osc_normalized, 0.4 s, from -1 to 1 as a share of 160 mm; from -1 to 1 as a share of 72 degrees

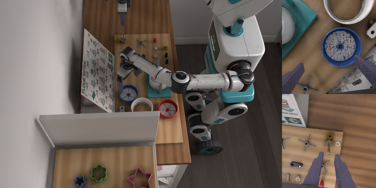R 611 -276 195, 0 0 -100, -3 -100 0, 28. L 590 74 77, 0 0 -100, 65 76 0, 128. Base. Camera 602 1020 1569, -5 -50 -86, -100 5 2

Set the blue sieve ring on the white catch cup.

[0.000, 0.000, 0.000, 0.000, 0.000, 0.000, 0.56, 0.007, 0.108, -0.001, 0.000, 0.000, 0.000, -1.00, 0.000, 0.000, 0.000]
